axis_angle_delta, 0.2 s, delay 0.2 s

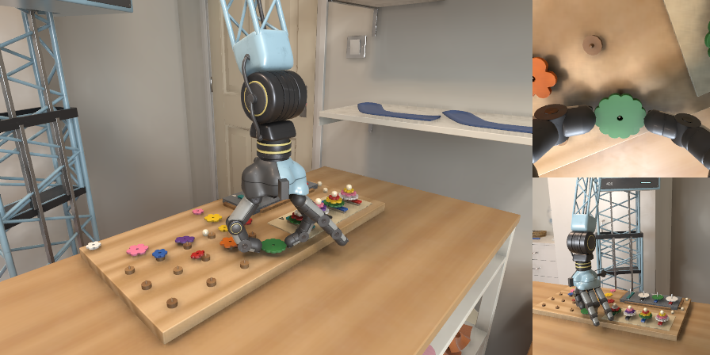R 730 -188 33, 0 0 -100, 85 53 0, 44, tips 0 -36 159, 30 125 157, 0 32 161, -30 124 157. Camera 895 -757 373, -28 90 -32, 95 30 -1

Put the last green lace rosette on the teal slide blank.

position: 0.0 0.0 0.9; gripper: 2.8; thumb: 0.0 0.3 -0.1; index: 0.0 -1.1 0.9; middle: 0.0 -0.5 -0.3; ring: 0.0 -1.1 0.9
